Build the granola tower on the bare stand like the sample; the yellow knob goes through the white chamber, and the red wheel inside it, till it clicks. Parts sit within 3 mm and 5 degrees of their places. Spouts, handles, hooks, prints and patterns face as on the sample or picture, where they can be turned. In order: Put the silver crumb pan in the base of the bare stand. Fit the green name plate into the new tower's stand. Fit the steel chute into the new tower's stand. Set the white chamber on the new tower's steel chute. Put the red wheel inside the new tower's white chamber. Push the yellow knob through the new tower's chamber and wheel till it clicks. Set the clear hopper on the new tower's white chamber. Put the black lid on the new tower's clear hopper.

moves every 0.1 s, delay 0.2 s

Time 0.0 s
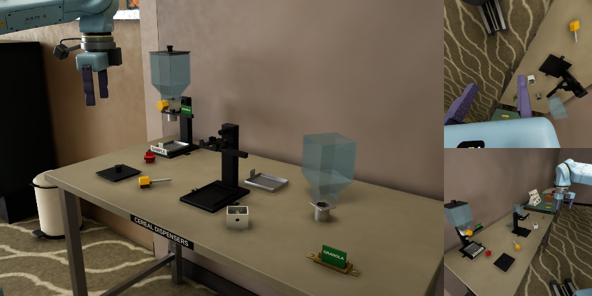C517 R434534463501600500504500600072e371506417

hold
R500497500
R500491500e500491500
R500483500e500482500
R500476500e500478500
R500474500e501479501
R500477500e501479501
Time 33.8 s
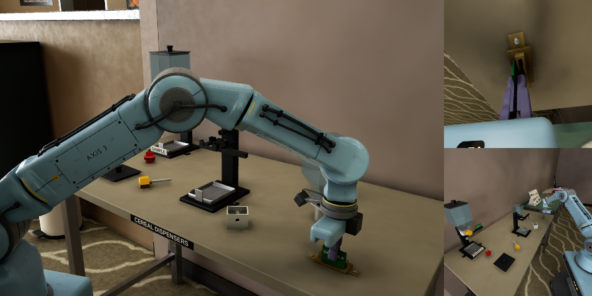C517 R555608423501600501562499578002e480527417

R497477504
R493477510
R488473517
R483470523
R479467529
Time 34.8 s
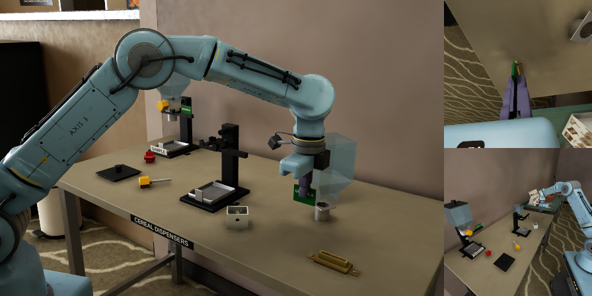C517 R541581443501600501562499578002e465510425

R472477539
R472479540
R472481540
R471483541e483493512
R471486542499500500500e485495512
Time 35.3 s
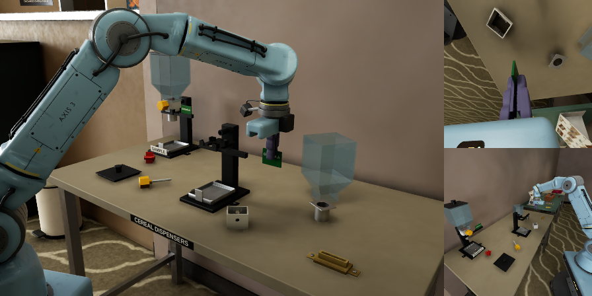C517 R526568465500600501563499577002e453502434

R472490540
R476498535
R481504528
R487510519
R493513510
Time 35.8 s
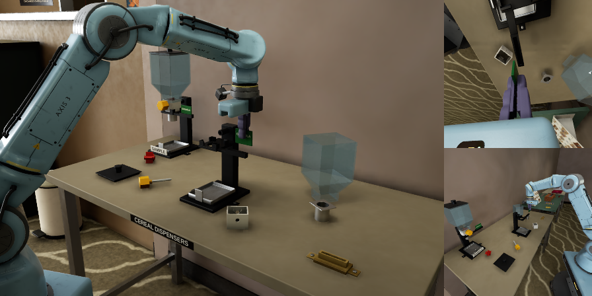C517 R511564487500600500563500577002e444500442

R498509503
hold
hold
R500500500500501500500
hold
R500500500500500500500
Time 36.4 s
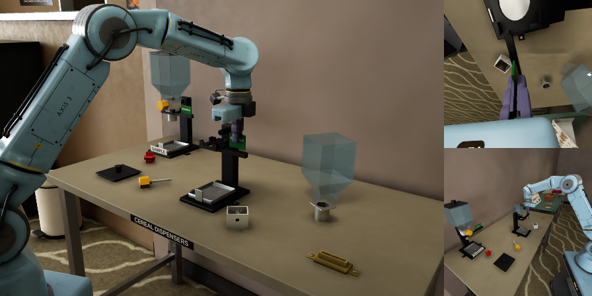C517 R509567490500600500563500577002e444500444

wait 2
R500501500
R500503500
R499504500
R499504500
R500504500
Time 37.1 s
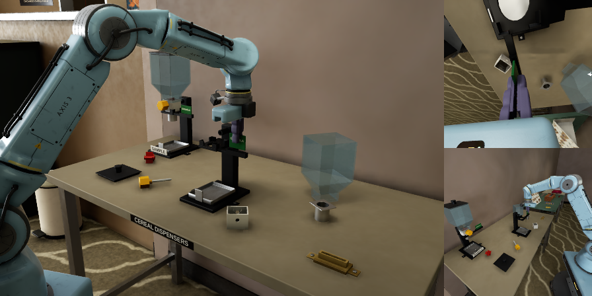C517 R509568490500600500564500577002e444500444

R500505500
R500505500
R500505500
R500505500
R500505500
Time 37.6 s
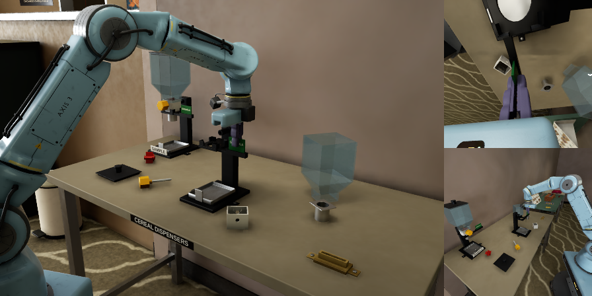C517 R509571490500600500564500577002e444501444

hold
hold
R500502500499500500510
R500500500499500500507
R501500501
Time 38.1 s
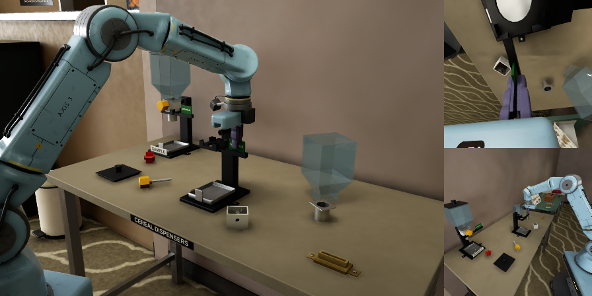C517 R509571490500600500564500577002e445501444

R502499502
hold
hold
hold
hold
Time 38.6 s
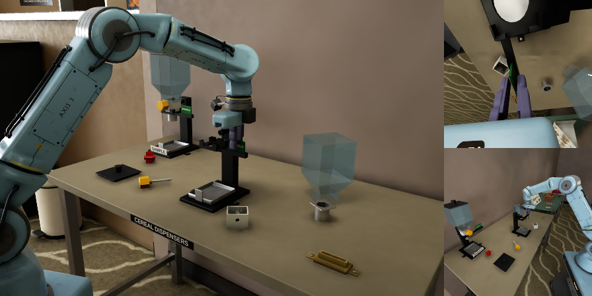C517 R509571490500600499564501577013e445501445

hold
hold
R500490500
R501481500500499499500
R502477499501497498500
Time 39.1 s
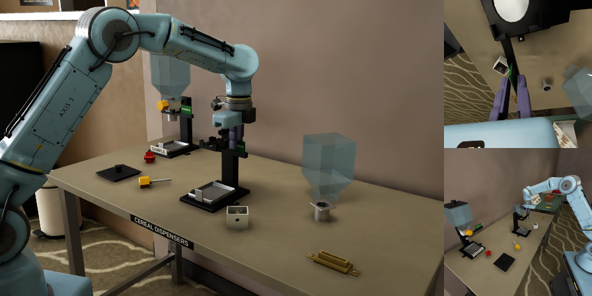C517 R509571490500600499564500577013e445501445

R505480498501494498500
R511482495502490496500
R517485494502487494540
R522490491502485493540
R527496490502483492540
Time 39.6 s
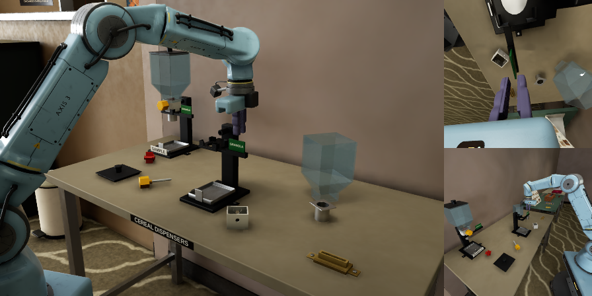C517 R512561489504600501556497583013e444499443

R532502490501482491540
R535507491501483491531
R538512491500483491500
R538516491500484491500
R537520493500484490500
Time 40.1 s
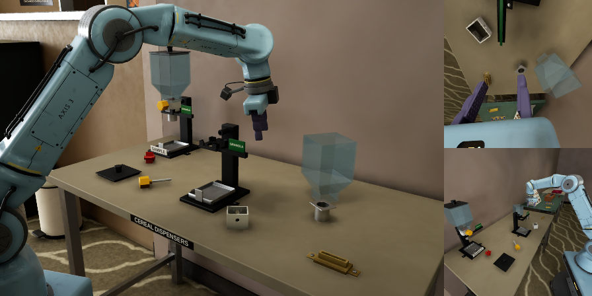C517 R529560484519598508524488596064e451503438

R537523493499484490500
R533530495498484490500
R529536498498484490500
R524542501498484489500e519516494
R520545503497485489500
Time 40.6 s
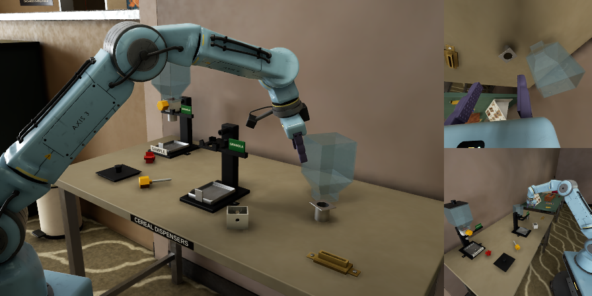C517 R547571480532594513494488599064e460509436

R516543503497487490500
R512540504497489492500
R508532504498492494500
R505523503499495496500
R502512501
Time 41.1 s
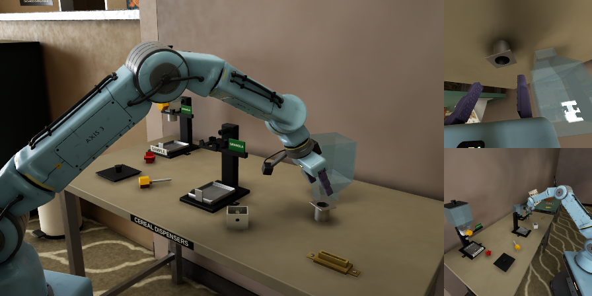C517 R558595481545588518465498594064e470520436

hold
R500500501500500500500
hold
hold
hold
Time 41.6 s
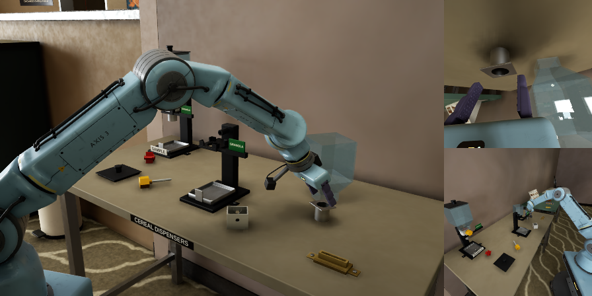C517 R559600482546587519462500592064e471521436

hold
R501505501
R502510502
R502511502
R502508500
R502505498
R502502496
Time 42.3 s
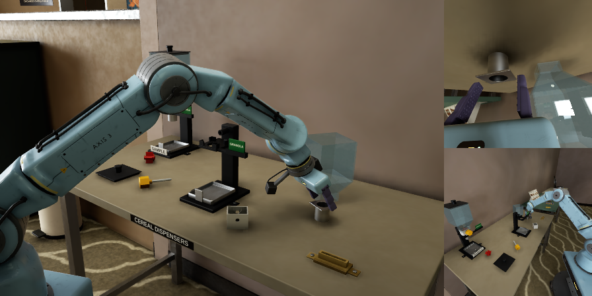C517 R560603483546587519462500592064e473523437

hold
hold
R500500500500500500460
R500500500500500500460
R500500500500500500460
